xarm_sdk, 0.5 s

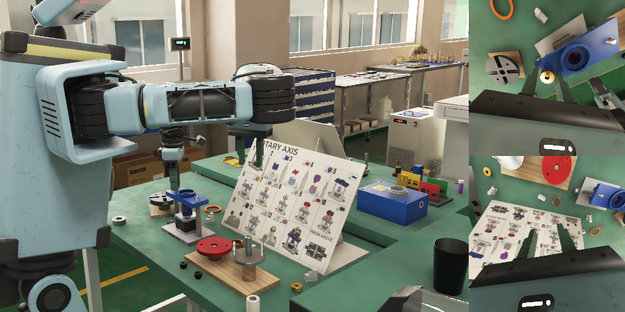R 453 -202 258, 1 0 -100, -42 91 0, 40. L 376 57 145, 0 0 -100, -69 -72 0, 33. Base. Camera -389 -1135 643, 62 73 -28, 76 -65 -2
right.set_servo_cartesian([453.4, -201.9, 258.5, -179.9, 0.6, -155.3])
right.set_gripper_position(309)
left.set_servo_cartesian([376.2, 56.6, 144.9, -179.9, 0.0, -43.9])
left.set_gripper_position(259)
base.move(0.0, 0.0, 0.0)

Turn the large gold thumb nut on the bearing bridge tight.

right.set_servo_cartesian([453.3, -201.9, 258.4, -179.9, 0.6, -155.3])
left.set_servo_cartesian([375.5, 56.9, 146.7, -179.9, 0.0, 18.4])
base.move(0.1, 0.1, 0.0)
